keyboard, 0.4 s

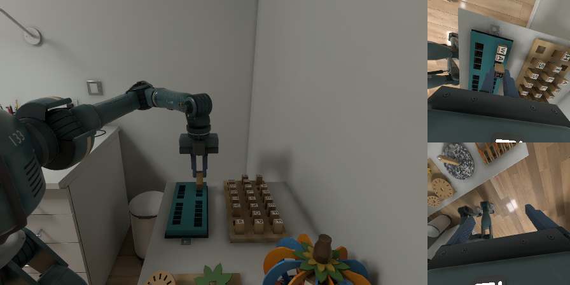R -208 142 -50, 0 100 0, -22 0 -97, 110. L -39 358 659, 1 100 -1, 100 -1 4, 19. Base. Camera 432, 0 36 93, 100 -1 0

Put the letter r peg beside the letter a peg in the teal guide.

L> a2 f19 w1 x9
